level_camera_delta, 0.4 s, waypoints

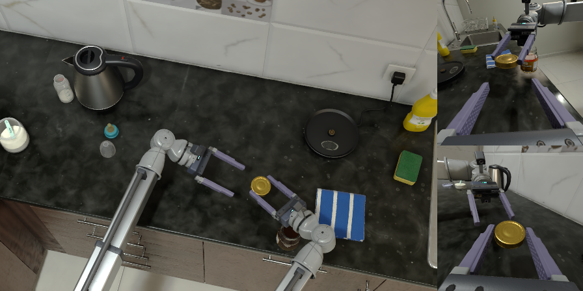R 144 1600 646, -64 26 72, 75 0 66, 58. L 66 1618 675, 87 34 -35, -37 0 -93, 80. Camera 1728, 1 90 44, 100 -1 0

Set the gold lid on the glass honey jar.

R617501449500470500490 L596551394512521524500
